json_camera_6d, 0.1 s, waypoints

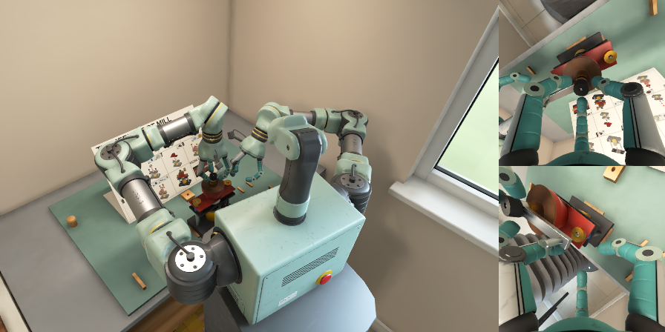R -39 33 1165, -46 86 23, 55 7 83, 55, tips 0 -35 137, 30 18 137, -31 18 137. L -119 27 1076, -6 74 67, -68 46 -57, 36, tips 0 26 146, 23 -13 146, -23 -13 146. Base. Camera 986, 6 -74 -67
{"right": {"position": [-0.039, 0.033, 1.165], "rotation": [-0.698, -0.513, 0.500, 0.546, 0.072, 0.835], "gripper": 0.055, "thumb": [0.000, -0.035, 0.137], "index": [0.030, 0.018, 0.137], "middle": [-0.031, 0.018, 0.137]}, "left": {"position": [-0.119, 0.027, 1.076], "rotation": [0.729, 0.488, -0.480, -0.682, 0.456, -0.571], "gripper": 0.036, "thumb": [0.000, 0.026, 0.146], "index": [0.023, -0.013, 0.146], "middle": [-0.023, -0.013, 0.146]}, "base": [0.000, 0.000, 0.000]}

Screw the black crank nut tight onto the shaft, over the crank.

{"right": {"position": [-0.039, 0.033, 1.165], "rotation": [-0.694, -0.516, 0.502, 0.550, 0.070, 0.832], "gripper": 0.056, "thumb": [0.000, -0.036, 0.136], "index": [0.031, 0.018, 0.137], "middle": [-0.031, 0.018, 0.137]}, "left": {"position": [-0.119, 0.027, 1.075], "rotation": [0.722, 0.493, -0.485, -0.689, 0.453, -0.566], "gripper": 0.030, "thumb": [0.000, 0.021, 0.146], "index": [0.019, -0.011, 0.146], "middle": [-0.019, -0.011, 0.146]}, "base": [0.000, 0.000, 0.000]}
